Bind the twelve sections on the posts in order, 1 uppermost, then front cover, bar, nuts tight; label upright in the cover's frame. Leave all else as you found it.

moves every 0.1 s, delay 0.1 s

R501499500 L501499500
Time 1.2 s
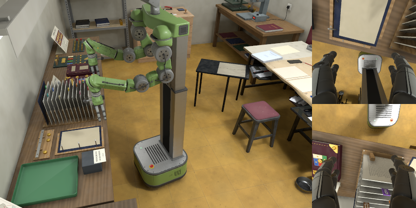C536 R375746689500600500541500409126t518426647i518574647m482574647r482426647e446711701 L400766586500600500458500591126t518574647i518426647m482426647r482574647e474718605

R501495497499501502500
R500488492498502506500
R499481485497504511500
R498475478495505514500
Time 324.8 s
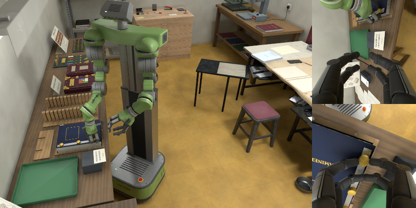C536 R392793545496600498545500411019t519483630i518518630m482506626r482494625e397740623 L437735508427567487566575512020t518518647i518482646m482482646r482518647e485734581

R499500510500560501500
R501500510500559500500m500497498
R503500510500559500500e500494504
R505500509500559500500
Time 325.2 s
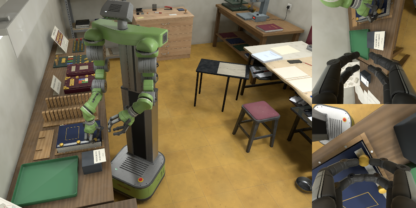C536 R392793550496600503453500412019t519483630i518518630m482506625r482494625e397735625 L437735508427567487566575512020t518518647i518482646m482482646r482518647e485734581

R506500508500559500500
R507500506500560500500
R508500504500560500500e500496501
R509500503500558500500e501501501
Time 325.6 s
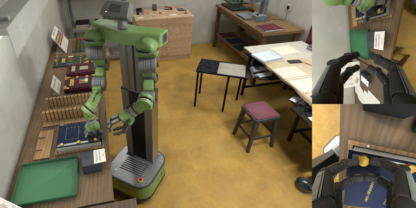C536 R395793552498600505406500467019t519483630i518518630m482506625r482494625e398732626 L437735508427567487566575512020t518518647i518482646m482482646r482518647e485734581

R508500501500552500500e501502501
R506500500500543500500e500499500
R504500500500526500500
hold
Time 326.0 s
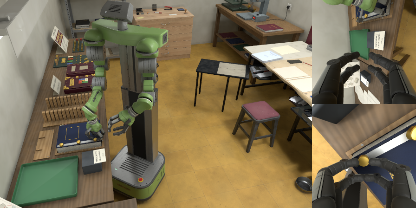C536 R398793552502600505406500535019t519483630i518517630m482506625r482494625e398732626 L437735507427567487566575512020t518518647i518482646m482482646r482518647e485734581

Rt500511494i501483490m500496497r500504498
hold
Rt500508496i501487493m500497498r500503499
Rt500503499i500495498m500499500r500501500
R499500501500498500500t500499500i500500501m500501500r500499500
R499500501500496500500t500498500i500501500m500501500
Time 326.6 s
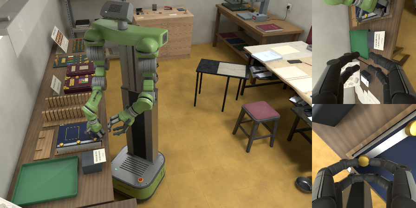C536 R398793552502600505407500537020t519482630i518518631m482507626r482493625e398731626 L437735508427567487566575512020t518518647i518482646m482482646r482518647e485734581

R499500502500492500500t500498500i500502500m500502500r500498500
R497500502500484500500t500498500i500502500m500502500r500497500
R496500502500474500500t500495500i500506499m500508501r500492501
R494499501500460500500t500493501i500507500m500512503r500488503
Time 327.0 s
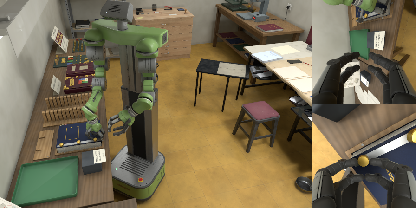C536 R397793552501600505401500515027t519478630i518521631m482510626r482490626e398732626 L437735507427567487566575512020t518518647i518482646m482482646r482518647e485734581

R493499500500448500500t500497500i500504500m500512504r500488504
R492499498500443500500i500499500
R492499496500442500500t500502500i500498500m500505502r500495503
R493499495500441500500
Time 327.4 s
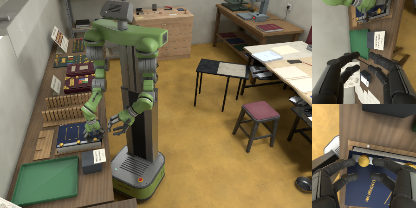C536 R394793551497600504419500441032t519475631i518524631m482522630r482478630e398735625 L437735508427567487566575512020t518518647i518482646m482482646r482518647e485734581

R494499494500440500500t500501500
R496500494500440500500r500499500
R498500493500441500500
R500500492500441500500
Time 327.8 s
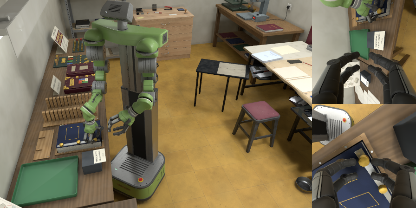C536 R392793549495600501482500402031t519476631i518523631m482523630r482477631e397738625 L437735507427567487566575512020t518518647i518482646m482482646r482518647e485734581

R501499492500441500500
R503499493499441500500
R505500494500441500500
R507500495500441500500
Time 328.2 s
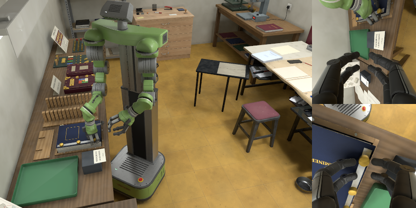C536 R393793545496600497570500428031t519476631i518523631m482523630r482477631e397742623 L437735508427567487566575512020t518518647i518482646m482482646r482518647e485734581

R508499496500440500500
R509499498500441500500
R509499500500441500500
R509500502500441500500
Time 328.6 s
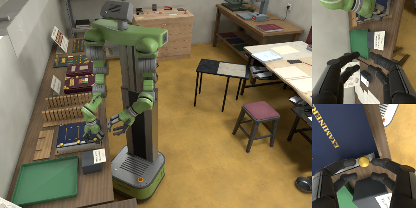C536 R397793543500600495600500505031t519476631i518523631m482523630r482477631e398745622 L437735508427567487566575512020t518518647i518482646m482482646r482518647e485734581

R509500504500441500500
R508499506500441500500
R506499507500441500500
R504500508500440499500
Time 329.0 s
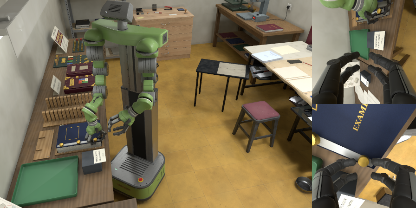C536 R400793545503600497570500572031t519476631i518523631m482523630r482476631e398746622 L437735508427567487566575512020t518518647i518482646m482482646r482518647e485734581

R503500509500441499500
R501499510500442500500
R500500510500442500500
R499499508500448500500
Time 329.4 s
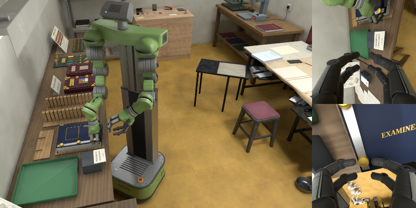C536 R401793548505600500492500600031t519476631i518523631m482523630r482476631e398748623 L437735507427567487566575512020t518518647i518482646m482482646r482518647e485734581

R498499507500457500500
R498500505500475500500
R499500502500490500500
Re499513497
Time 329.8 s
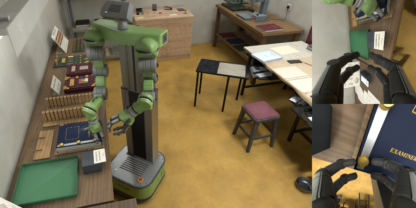C536 R400793550504600503444500583031t519476631i518523631m482523630r482476631e398750623 L437735508427567487566575512020t518518647i518482646m482482646r482518647e485734581

hold
Rt500503500i500497500m500498500r500503500
Rt500509500i500492500m500492500r500508500
Rt500512500i500488500m500488500r500512500
Rt500504500i500495500m500495500r500505500
